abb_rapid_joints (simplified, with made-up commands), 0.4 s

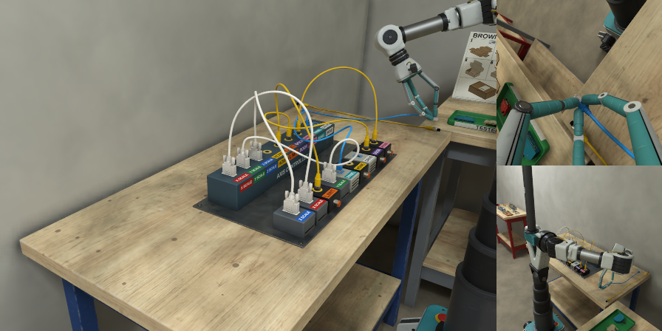R joints 95 69 -112 103 -77 105 -153, 292 -362 80, -59 -8 -80, 80 9 -60, 7, tips 0 -6 200, 10 5 202, -11 6 201. Torso joints 375. Base. Camera -24 1142 532, 52 -75 -41, -82 -58 0
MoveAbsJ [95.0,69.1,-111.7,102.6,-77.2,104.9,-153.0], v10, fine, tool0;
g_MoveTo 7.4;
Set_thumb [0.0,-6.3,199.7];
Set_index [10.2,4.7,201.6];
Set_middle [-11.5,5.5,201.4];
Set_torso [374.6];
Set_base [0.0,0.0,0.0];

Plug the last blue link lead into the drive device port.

MoveAbsJ [100.9,74.9,-104.2,118.2,-75.3,95.5,-122.3], v200, fine, tool0;
g_MoveTo 0.0;
Set_thumb [0.0,-6.1,199.8];
Set_index [0.7,4.4,198.9];
Set_middle [-1.3,3.0,198.4];
